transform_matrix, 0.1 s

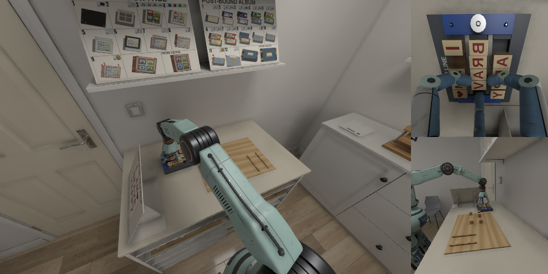R 658 147 44, 1 0 -100, -86 50 -1, 31, tips 0 -24 133, 20 12 133, -20 12 133. Base. Camera 47 177 722, 70 -29 -65, -39 -92 0
matrix: -0.502 -0.865 0.010 0.658 -0.865 0.502 0.000 0.147 -0.005 -0.009 -1.000 0.044; gripper: 0.031; thumb: 0.000 -0.024 0.133; index: 0.020 0.012 0.133; middle: -0.020 0.012 0.133
base: 0.000 0.000 0.000

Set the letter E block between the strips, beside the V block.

matrix: -0.510 -0.860 0.010 0.658 -0.860 0.510 0.000 0.147 -0.005 -0.009 -1.000 0.049; gripper: 0.032; thumb: 0.000 -0.025 0.133; index: 0.021 0.012 0.133; middle: -0.021 0.012 0.133
